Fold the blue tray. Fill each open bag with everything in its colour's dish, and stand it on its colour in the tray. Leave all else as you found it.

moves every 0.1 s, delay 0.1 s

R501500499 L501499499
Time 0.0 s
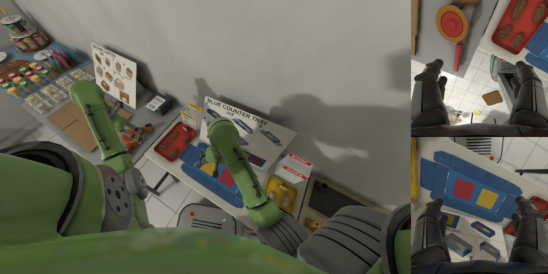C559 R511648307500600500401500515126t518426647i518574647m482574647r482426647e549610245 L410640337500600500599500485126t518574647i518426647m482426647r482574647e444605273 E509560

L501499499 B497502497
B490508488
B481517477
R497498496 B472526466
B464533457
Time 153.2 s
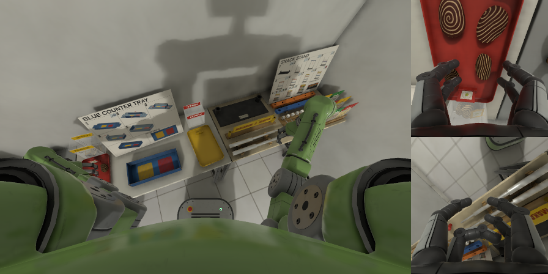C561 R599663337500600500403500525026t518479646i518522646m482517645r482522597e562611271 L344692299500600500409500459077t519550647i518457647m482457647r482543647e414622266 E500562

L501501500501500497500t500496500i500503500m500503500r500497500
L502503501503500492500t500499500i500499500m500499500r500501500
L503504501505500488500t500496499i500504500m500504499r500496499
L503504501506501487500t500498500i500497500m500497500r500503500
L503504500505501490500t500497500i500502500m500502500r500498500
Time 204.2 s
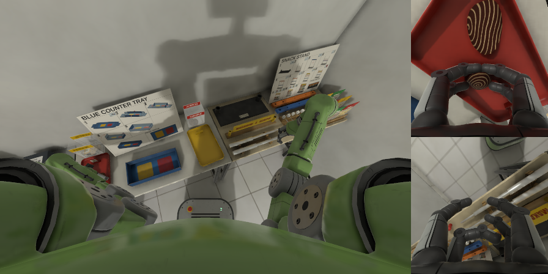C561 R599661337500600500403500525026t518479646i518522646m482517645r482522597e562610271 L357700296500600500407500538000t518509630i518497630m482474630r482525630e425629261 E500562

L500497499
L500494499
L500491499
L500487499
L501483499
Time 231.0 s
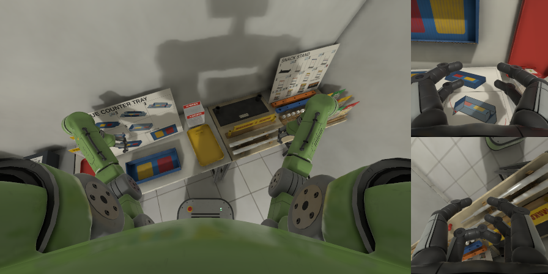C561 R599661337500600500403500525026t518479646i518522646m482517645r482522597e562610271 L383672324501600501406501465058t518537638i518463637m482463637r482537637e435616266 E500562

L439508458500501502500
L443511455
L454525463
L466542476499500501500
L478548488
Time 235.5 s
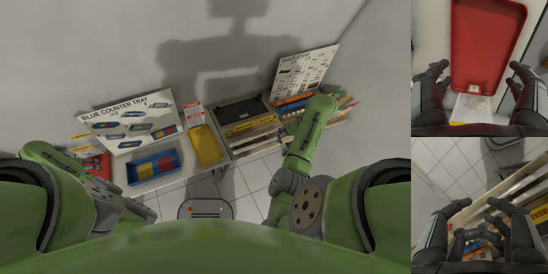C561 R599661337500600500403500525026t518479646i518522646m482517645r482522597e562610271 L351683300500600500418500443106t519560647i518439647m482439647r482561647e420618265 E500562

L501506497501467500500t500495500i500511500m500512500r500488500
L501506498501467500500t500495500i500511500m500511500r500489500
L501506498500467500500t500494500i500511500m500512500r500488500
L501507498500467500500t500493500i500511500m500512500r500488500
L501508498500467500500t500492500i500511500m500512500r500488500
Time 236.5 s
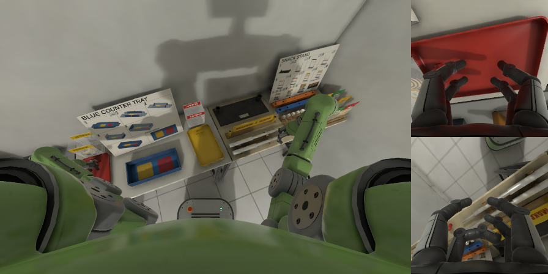C561 R599661337500600500403500525026t518479646i518522646m482517645r482522597e562610271 L352692298501600500519500402054t519538647i518468647m482469647r482531647e420617264 E500562

L500513499500489501500t500498500i500507499m500507499r500493499
L501512499t500499500i500502500m500501500r500499500
Lt500497500
L502504497t500498500i500501500m500499500r500501500
L503504494t500495499i500506499m500505499r500495499
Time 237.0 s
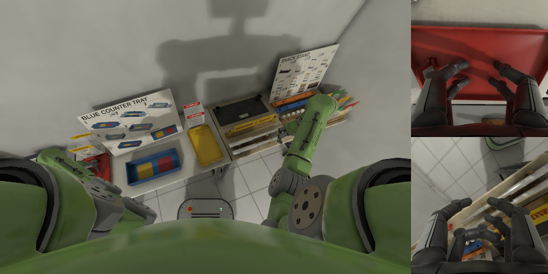C561 R599661337500600500403500525026t518479646i518522646m482517645r482522597e561610271 L351696299500600500533500406042t519531647i518473646m482473646r482526646e418618265 E500562

L504504491t500492498i500512497m500511497r500490497
L504503489i500509498m500509498r500492498
L504503490t500498500i500503500m500503500r500498500
L504502492i500497501m500497501r500503501
L503502494t500504501i500495501m500495501r500505501
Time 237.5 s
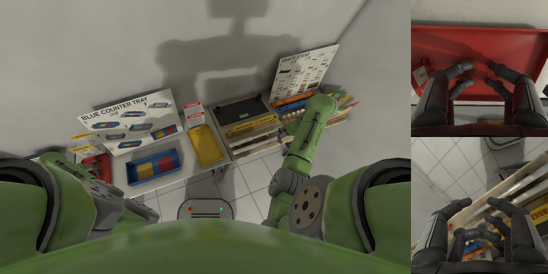C561 R599661337500600500403500525026t518479646i518522646m482517645r482522597e562610271 L353697295500600500533500406024t519521644i518481645m482481645r482519644e421619263 E500562

L502502496t500504501i500495501m500495501r500505501
L501497498i500496501m500496501r500505501
L500487500t500503501i500496501m500496501
L498475507t500503501i500495501m500495501r500505501
L495466516
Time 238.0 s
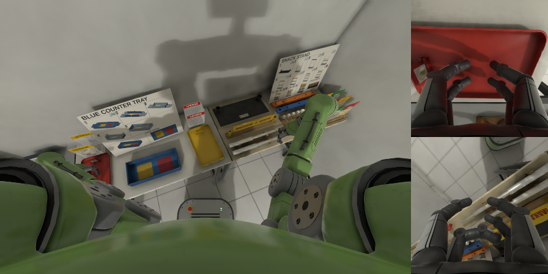C561 R599661337500600500403500525026t518479646i518522646m482517645r482522597e562610271 L353692295500600500533500406035t519526646i518475646m482475646r482525646e422617262 E500562

L492468524
L490477529
L490488528
L492496525
L494500517
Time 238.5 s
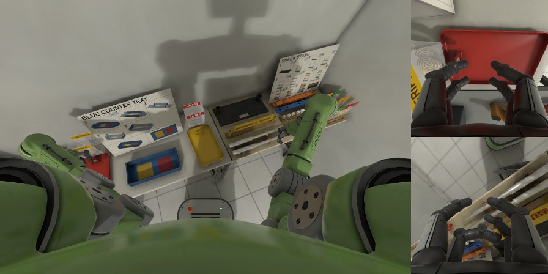C561 R599661337500600500403500525026t518479646i518522646m482517645r482522597e562610271 L348682308500600500533500406039t519527646i518472646m482472646r482528646e415612269 E500562

L498500507
hold
L501499499
hold
hold
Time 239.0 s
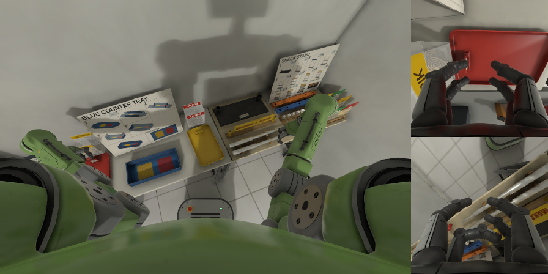C561 R599661337500600500403500525026t518479646i518522646m482517645r482522597e562610271 L347682311500600500533500406039t519527646i518472646m482472646r482528646e413610272 E500562

L504502487496500498500
L509505474492500497500
L514513461488500496500
L516519453486500495500
L517525451486500495500
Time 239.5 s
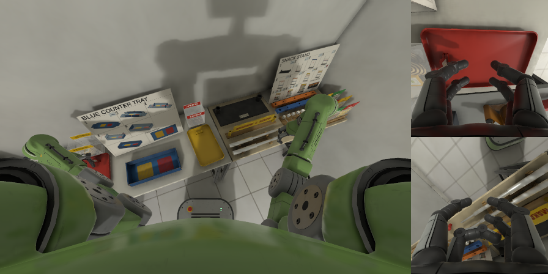C561 R599661337500600500403500525026t518479646i518522646m482517645r482522597e562610271 L351686299505599487532486406039t519527646i518472646m482472646r482528646e414611270 E500562

L516528455487500496500
L512525466491500497500
L509518476495500499500
L508513481
L509512481i500496502m500496502
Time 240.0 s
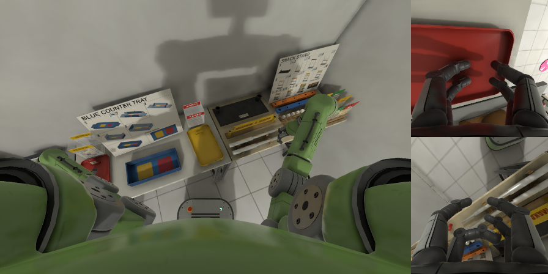C561 R599661337499600500403499525026t518479646i518522646m482517645r482522597e561610271 L356696280508596473532471410035t519527646i518476644m482476644r482528646e417616265 E500562

L509512481i500494503m500494503
L508511482i500493504m500493503
L506511487i500492504m500492503
L504511494i500491504m500491504
L501505504500500499500i500490504m500490504
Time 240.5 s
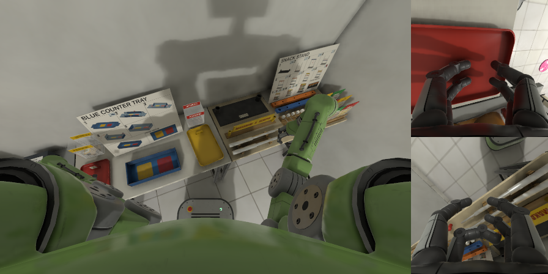C561 R599661337499600500403499525026t518479646i518522646m482517645r482522597e561610271 L358695275508596473532472410034t519527646i518477644m482477645r482528646e420617262 E500562

L498498514503500500500i500488505m500489504
L492486527509500502500i500487504m500487504
L488476537513500504500i500488502
L486470541515500505500i500499499m500500499
L487472541515500505500i500505498m500506498
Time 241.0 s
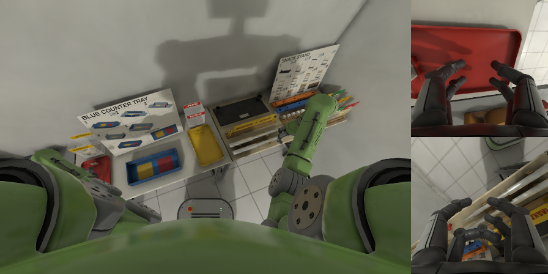C561 R599661337500600500403500525026t518479646i518522646m482517645r482522597e562610271 L356689288505599486533486407047t519527646i518465649m482465649r482528646e422615263 E500562

L487481542511500503500i500507498
L486491541507500502500m500504499
L488498534
L491501525
L496501513
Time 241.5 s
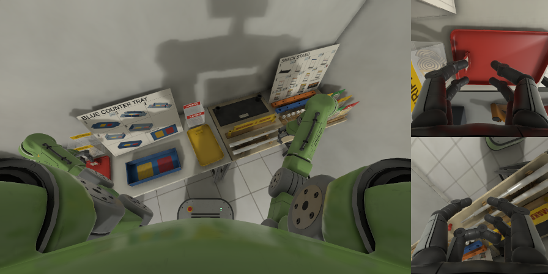C561 R599661337500600500403500525026t518479646i518522646m482517645r482522597e562610271 L348683309500600500533500406040t519527646i518471647m482471647r482528646e415611269 E500562

L499499504
hold
hold
L500505502t500498500i500503500m500503500r500498500
L499511505t500496500i500505500m500506500r500496500
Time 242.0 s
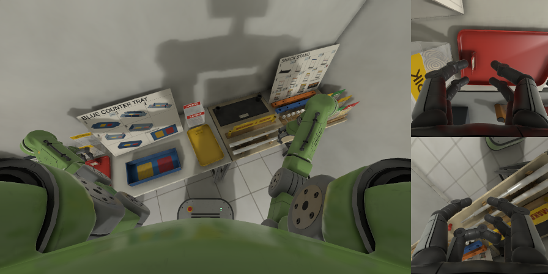C561 R599661337500600500403500525026t518479646i518522646m482517645r482522597e562610271 L347683311500600500533500406040t519527646i518472647m482472647r482528646e413610272 E500562

L499514505500501500500t500496500i500505500r500496500
L499514504t500496500i500505500m500506500r500496500
L500513502t500496500i500505500m500506500r500496500
L500509502t500496500i500505500m500506500r500496500
L501505501t500496500i500505500m500506500r500496500
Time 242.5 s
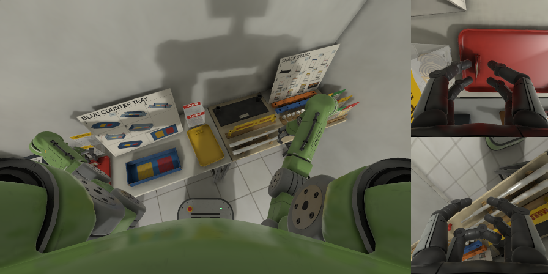C561 R599661337500600500403500525026t518479646i518522646m482517645r482522597e562610271 L347690313500600500532500405026t519521646i518479647m482480647r482522646e411611273 E500562

L500502501t500496500i500505500m500506500r500496500
Lt500496500i500505500m500506500r500496500
L500500500t500496500i500505500m500506500r500496500
Lt500496500i500505500m500506500r500496500
Lt500496500i500505500m500506500r500496500
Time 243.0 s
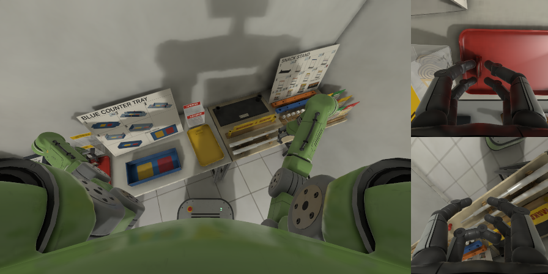C561 R599661337500600500403500525026t518479646i518522646m482517645r482522597e562610271 L346692314500600500532500405013t519515646i518486647m482489647r482516646e410612274 E500562

Lt500496501i500505500m500506500r500496501
Lt500496501i500505500r500496501
L501499499t500495500i500505500r500495500
Lt500494500i500505500r500494500
Lt500499499m500502499r500494499
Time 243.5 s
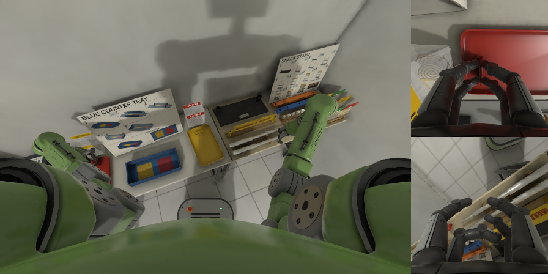C561 R599661337500600500403500525026t518479646i518522646m482517645r482522597e562610271 L346692314500600500532500405000t519509647i518493647m482494647r482510647e410612274 E500562

L501496499t500498499i500502499m500503499r500498499
L501492499t500495497i500507496m500509496r500494497
L500486499t500491496i500511494m500513494r500490495
L500483499t500489495i500514493m500515492r500487493
L501487499m500514493r500487494
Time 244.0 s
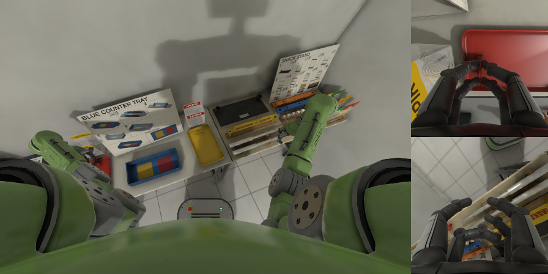C561 R599661337500600500403500525026t518479646i518522646m482517645r482522597e562610271 L346687314500600500532501405000t519507646i518495646m482496647r482508646e411610273 E500562

hold
Lt500491496
hold
L501497499500501500500
L505486497500507500500t500492497i500511495m500511495r500489495
L512473496500516500500t500493497r500490496
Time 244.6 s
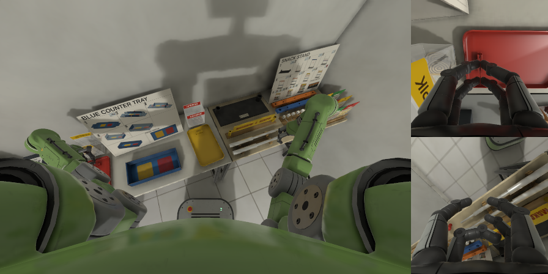C561 R599661337500600500403500525026t518479646i518522646m482517645r482522597e562610271 L347683314500600500528500404000t519507646i518495646m482496646r482508646e412610273 E500562

L525463497500527500500i500510496m500510496
L538461501500537500500r500491496
L552472511500544500500i500509496m500509496
L562486521499545499500t500494497
L568494525499539499500
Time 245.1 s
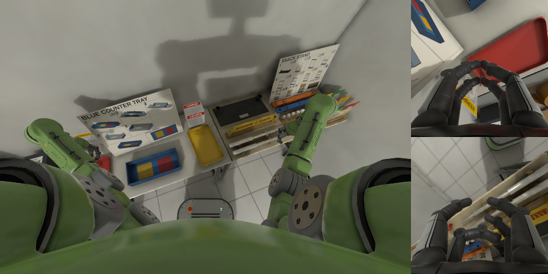C561 R599661337500600500403500525026t518479646i518522646m482517645r482522597e562610271 L369668318499600501463500407000t519507647i518494647m482496647r482508646e428609268 E500562

L570494526500531499500
L571493525500522499500
L571493525500515498500r500492497
L572493524500512498500
L571492524500512499500
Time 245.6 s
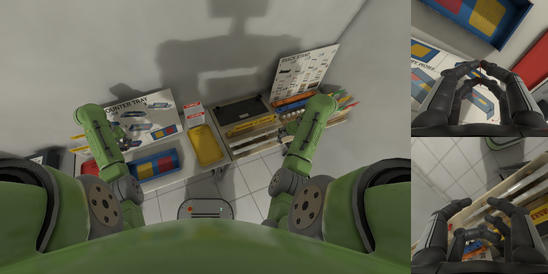C561 R599661337500600500403500525026t518479646i518522646m482517645r482522597e562610271 L402665331499600500432500427000t519507646i518494646m482496647r482509647e440609264 E500562

L571492525500512499500
L572493525500512498500
L571493525500512498500
L571493524500512499500
L571492524500511499500
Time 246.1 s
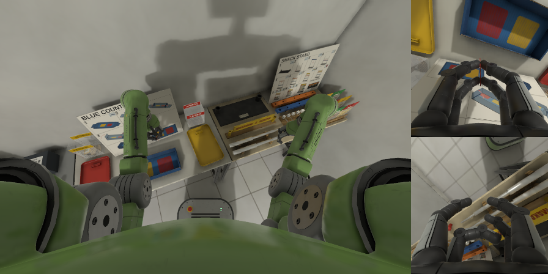C561 R599661337500600500403500525026t518479646i518522646m482517645r482522597e562610271 L439662344499600500418499443000t519507646i518494646m482496647r482509647e448606267 E500562

L571492525500511498500
L570492527501512498500
L567492530501511499500
L554493539500509499500
L539494550500507499500
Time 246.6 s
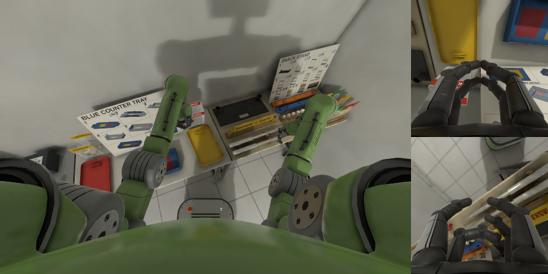C561 R599661337500600500403500525026t518479646i518522646m482517645r482522597e561610271 L475658360499600500408499461000t519507646i518494646m482496647r482509647e457602282 E500562

L521496558
L508497558
L500498549
L498497536503500499500
L498498518
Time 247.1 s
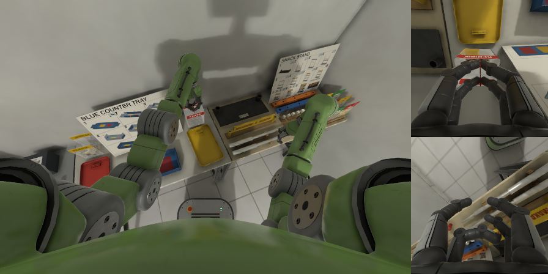C561 R599661337500600500403500525026t518479646i518522646m482517645r482522597e561610270 L482657388499600499406499465000t519507646i518494646m482496647r482509647e465589313 E500562

L499498505
hold
hold
hold
hold
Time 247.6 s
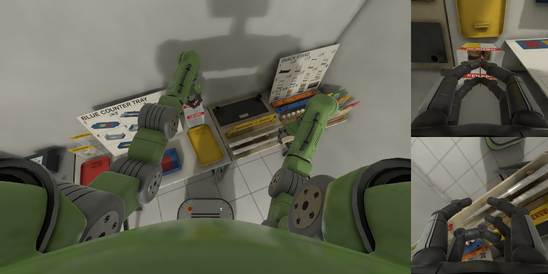C561 R599661337500600500403500525026t518479646i518522646m482517645r482522597e561610271 L482657390500600501406500465000t519507646i518494646m482496647r482509647e465589315 E500562

L498500500
L498500500
hold
hold
Re501499501 L498512499t500493497i500510495m500510495r500489495e500510503
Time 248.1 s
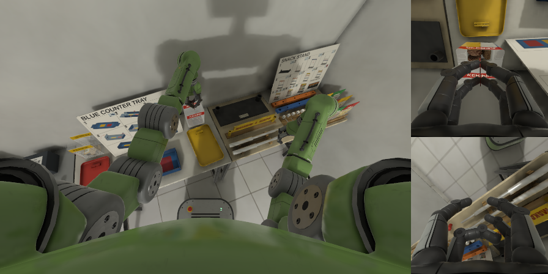C561 R599661337500600500403500525026t518479646i518522646m482517645r482522597e561610270 L482657391500600501406500465000t519507646i518494646m482496647r482509647e465589315 E500562

L498525499t500491496i500513494m500513494r500487494
L498534499499500499500r500486494
L499534500500500499500
L499536499
L500534498m500513493
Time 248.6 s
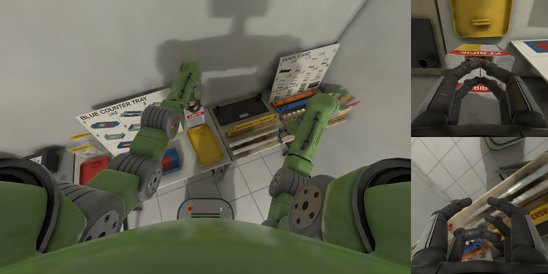C561 R599660337500600500403500525026t518479646i518522646m482517645r482522597e561609270 L481671391500600499406500465000t519507646i518495646m482496647r482508646e465594316 E500562

L500527498
L499519498
L499509499
hold
hold
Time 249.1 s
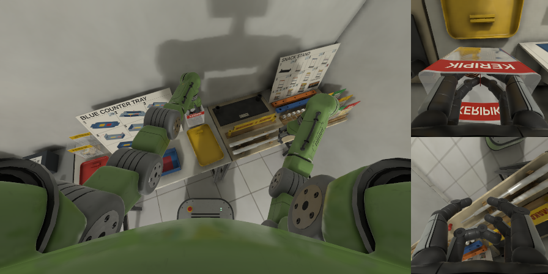C561 R599660337500600500403500525026t518479646i518522646m482517645r482522597e561609270 L481682391500600500406500465000t519507646i518495646m482496647r482508646e465597318 E500562

hold
hold
hold
L500498498
L500498497
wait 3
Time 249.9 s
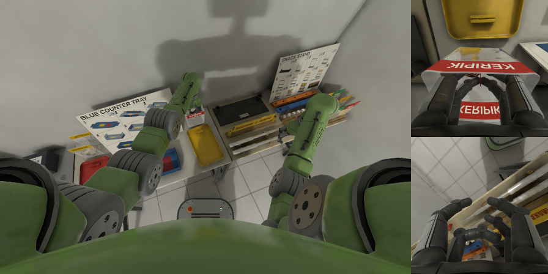C561 R599660337500600500403500525026t518479646i518522646m482517645r482522597e561609270 L482682390500600500406500465000t519507646i518495646m482496647r482508646e465598317 E500562

Lt500493497i500510495m500510495r500490495
Lt500498499i500503499m500503499r500496499
Lt500501500i500499500m500499500r500501500
Lt500501500i500499500m500499500r500501500
Lt500502500i500498500m500499500r500502500
Lt500502500i500498500m500498500r500502500
Lt500506500i500494500m500493500r500505500
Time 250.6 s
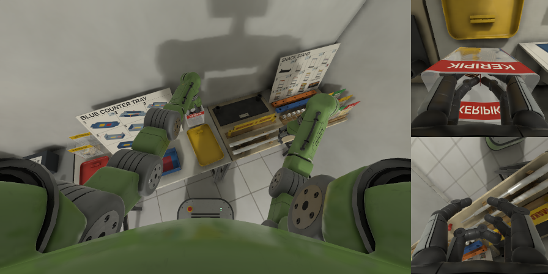C561 R599660337500600500403500525026t518479646i518522646m482517645r482522597e561609270 L482682390500600500406500465002t519510647i518492647m482494647r482511647e465598317 E500562

Lt500505500i500494500m500492500r500505500
Li500495500r500503500
hold
L499497499
L499488498
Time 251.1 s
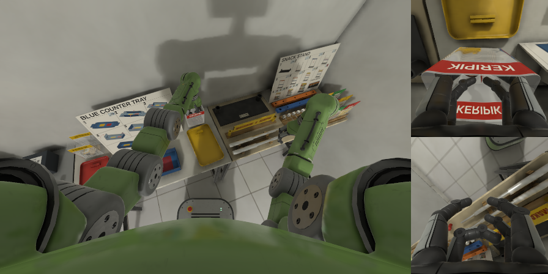C561 R599660337500600500403500525026t518479646i518522646m482517645r482522597e561609270 L482682390500600500406500465012t519515647i518486647m482486647r482515647e465598317 E500562

L499477498
L499466498
L499460498e499489498
L499464498e500490500
L499473499e500491502
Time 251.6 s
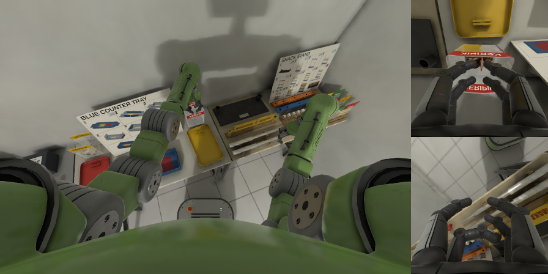C561 R599661337499600500403500525026t518479646i518522646m482517645r482522597e561610270 L481666390500600501406501465013t519515647i518486647m482486647r482515647e465595315 E500562

L499486499
L499494499
hold
hold
Rt500491502i500522501m500523502r500487524 L502498484t500502500i500497500m500498500r500502500
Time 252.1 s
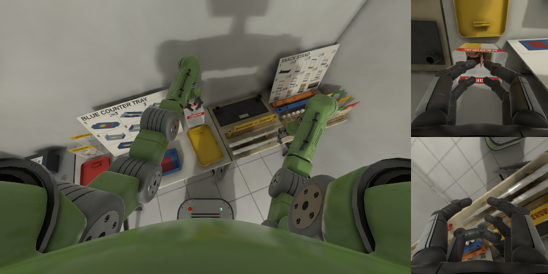C561 R599661337499600500403500525026t518479646i518522646m482517645r482522597e561610270 L481663390500600500406500465013t519515647i518486647m482486647r482515647e465594315 E500562

Rt501470500i500531500m500535501r500431549 L505497468t500508500i500492500m500492500r500508500
Rt501467500i500533500m500537501r500424545 L507496451t500513500i500487500m500487500r500513500
Rt500475499m500524499r500440523 L505494441500503500500t500516500i500483500m500483500r500517500
Rt500489499r500468502 L489495441499512500500t500517500i500482500m500482500r500518500
Rr500487499 L471496448498522500500t500517500i500481500m500481500r500519500
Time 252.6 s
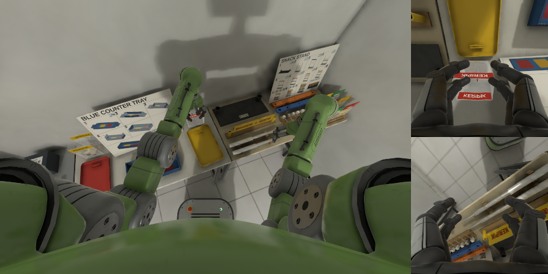C561 R599661337499600500403499525097t518444647i518557647m482556647r482449647e561610271 L482660367500600502404501472048t519533647i518469647m482469647r482532647e462604291 E500562

Rt500498500 L457498462498530500500t500518500i500481500m500481500r500519500
Rt500498500 L449500473499534501500t500518499i500481499m500481499r500519499
Rt500499500 L446500478499535501500t500514499i500485499m500485499r500515499
L447499478499535501500
L456499481499529501500t500504500
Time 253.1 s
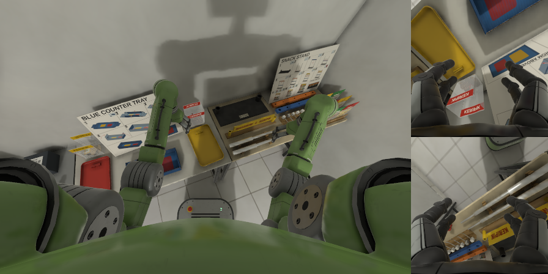C561 R599661337499600500403500525100t518442647i518558647m482558646r482442647e562610271 L460660352501600501403500525095t519556646i518445646m482445647r482555647e454609277 E500562

L468499485499521501500i500498500
L482499492499512501500
L493500497
hold
L500500499500500500500
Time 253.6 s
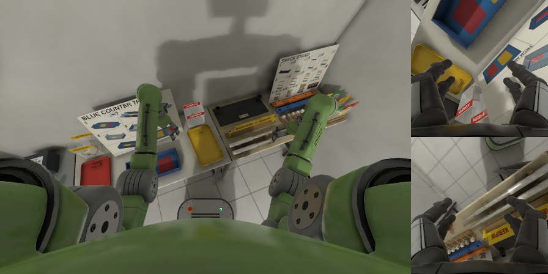C561 R599661337500600500403500525099t518442647i518558647m482558646r482442647e561610271 L449660348500600500413500549100t519558646i518442646m482443647r482558646e450612272 E500562

hold
B500501501
B498507509
B495518524
B491531542
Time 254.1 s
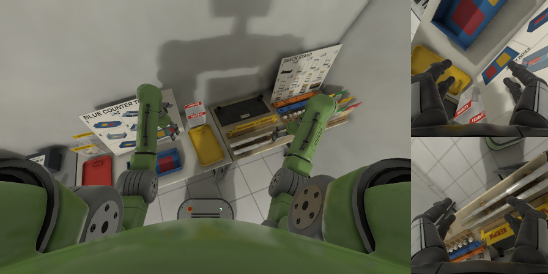C561 R598662337499600500403499525099t518442647i518558647m482558646r482442647e561610270 L448659347500600500413500549100t519558646i518442646m482443647r482558646e449612272 E500562

L493500498 B488542556
B486549564
B485551567
B485549565
B487543558
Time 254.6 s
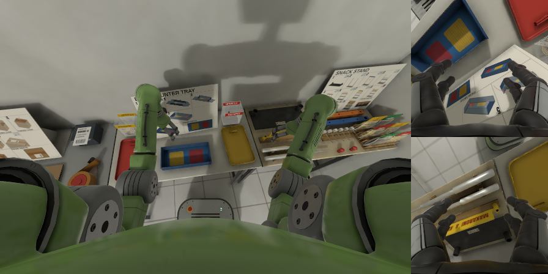C561 R599661337500600500403500525100t518442647i518558647m482558646r482442647e567610269 L449660347501600500413501549100t519558646i518442646m482443647r482558646e455612273 E500562

B490534546
B494522530
hold
hold
hold
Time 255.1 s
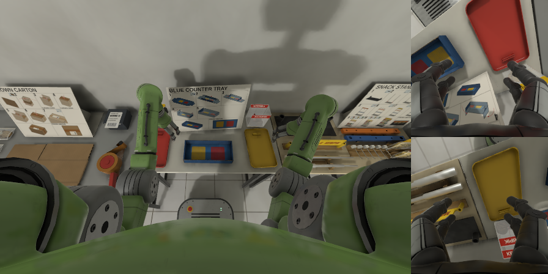C561 R600661337500600500403500525100t518442647i518558647m482558646r482442647e563610272 L450660348501600500413500549100t519558646i518442646m482443647r482558646e452612272 E500562

hold
hold
hold
hold
hold
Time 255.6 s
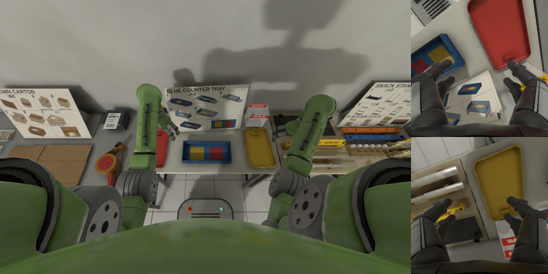C561 R599661337500600500403500525100t518442647i518558647m482558646r482442647e562610271 L449660347500600500413500549100t519558646i518442646m482443647r482558646e450612272 E500562

hold
R501500500500499500500 L500499500500501500500
R497499503500492500500 L493499503500508500500
R493499507500483500500 L485500506500517500500
R489498511500475500500 L477500510500526500500
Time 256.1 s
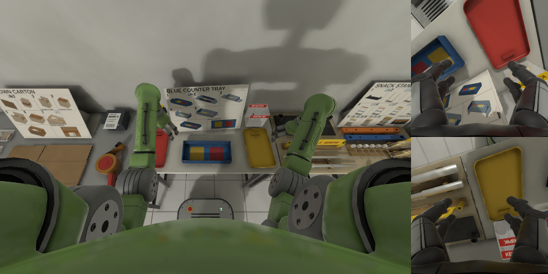C561 R598661338500600500402500517100t518442647i518558647m482558646r482442647e561610271 L447659349500600500417500556100t519558646i518442646m482443647r482558646e449612273 E500562

R487498514500469500500 L472500513500532500500
R486498515501466500500 L470500514501534500500
R486499515501466500500 L470500514501535500500
R487499515500466500500 L470499516501535501500
R487498515500466500500 L471499520501534501500
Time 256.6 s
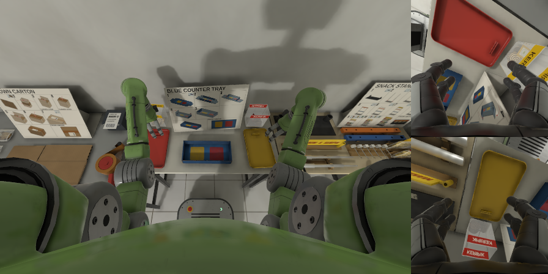C561 R591661346500600500408500460100t518442647i518558647m482558646r482442647e561611276 L432660356501600499463501593100t519558646i518442646m482443647r482558646e445614281 E500562

R486498515501466500500 L476500532501529501500
R486499515501465500500 L482501545501523501500
R487499515500465500500 L491501552501513501500
R487499516500466500500 L499501553
R487499518501466500500 L503504545
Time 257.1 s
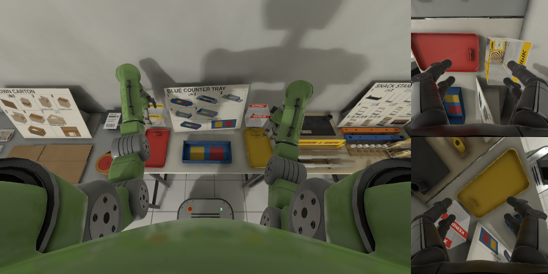C561 R585660354500600499451500413100t518442647i518558647m482558646r482442647e561613282 L423661377500600499503501600101t519558646i518442646m482442647r482558646e439610300 E500562

R488498522501467500500 L503506533
R490498533501472500500 L502505517502500500500
R492499544500478500500
R495500551501488500500
R498501552501496500500
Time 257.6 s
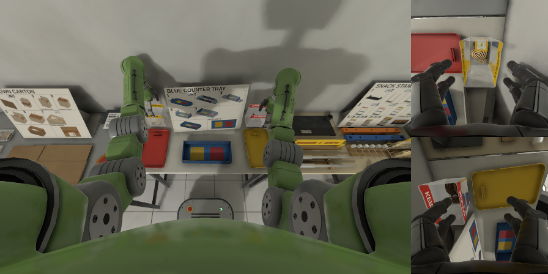C561 R579660372500600499499499400100t518442647i518558647m482558646r482442647e561611296 L423663389500600500504500600101t519558646i518442646m482442647r482558646e438602313 E500562

R501505544
R501507533
R500505516
hold
R500499498
